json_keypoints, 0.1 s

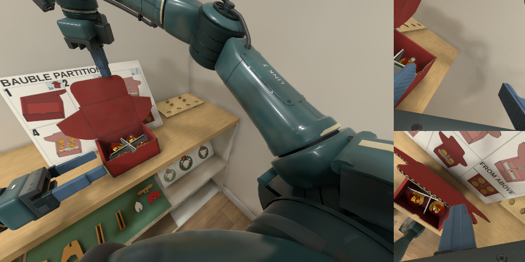R 574 -47 1102, 22 2 -98, 84 -52 18, 0. L 380 47 964, 24 -97 -7, -90 -25 35, 110. Base. Camera 100 -47 1208, 65 -43 -63, -55 -84 0
{"right": {"points": [547.8, -49.1, 1219.3, 565.4, -41.8, 1100.4, 582.1, -52.2, 1103.9]}, "left": {"points": [351.3, 163.4, 972.4, 321.7, 31.0, 987.0, 438.9, 63.5, 941.2]}, "base": [0.0, 0.0, 0.000]}

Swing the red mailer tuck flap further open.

{"right": {"points": [528.4, -52.8, 1209.6, 548.6, -44.6, 1091.1, 565.2, -55.0, 1095.0]}, "left": {"points": [352.0, 163.2, 971.9, 322.4, 30.8, 986.5, 439.5, 63.3, 940.6]}, "base": [-0.1, 0.0, -0.001]}
